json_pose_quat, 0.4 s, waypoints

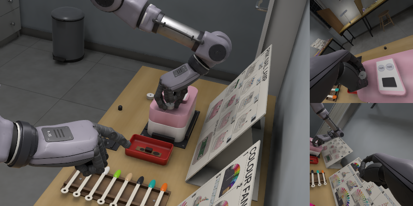R 329 -200 293, 35 33 -88, 64 60 48, 0, tips 32 78 95, 26 110 122, 5 41 64, -11 37 59, -27 36 54. L 327 327 116, 0 0 -100, 89 45 0, 20, tips 15 -29 124, 22 -65 126, 5 -63 125, -12 -43 55, -28 -40 51. Base. Camera 539 -685 759, -21 82 -53, 95 30 10
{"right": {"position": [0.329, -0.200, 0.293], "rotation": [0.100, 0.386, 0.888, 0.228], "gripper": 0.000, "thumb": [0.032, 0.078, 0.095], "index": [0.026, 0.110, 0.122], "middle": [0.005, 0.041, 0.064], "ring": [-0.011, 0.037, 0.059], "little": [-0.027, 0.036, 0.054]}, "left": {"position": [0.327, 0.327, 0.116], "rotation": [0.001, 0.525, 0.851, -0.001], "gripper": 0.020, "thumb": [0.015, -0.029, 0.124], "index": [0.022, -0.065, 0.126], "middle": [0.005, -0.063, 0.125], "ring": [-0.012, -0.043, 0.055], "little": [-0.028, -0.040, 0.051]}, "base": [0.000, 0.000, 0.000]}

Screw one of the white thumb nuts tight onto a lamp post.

{"right": {"thumb": [0.032, 0.079, 0.095], "index": [0.027, 0.110, 0.122], "ring": [-0.011, 0.037, 0.058]}, "left": {"rotation": [0.001, 0.466, 0.885, -0.001], "gripper": 0.025, "thumb": [0.015, -0.025, 0.124], "index": [0.022, -0.068, 0.126], "middle": [0.005, -0.066, 0.126], "ring": [-0.012, -0.042, 0.056], "little": [-0.027, -0.040, 0.051]}}
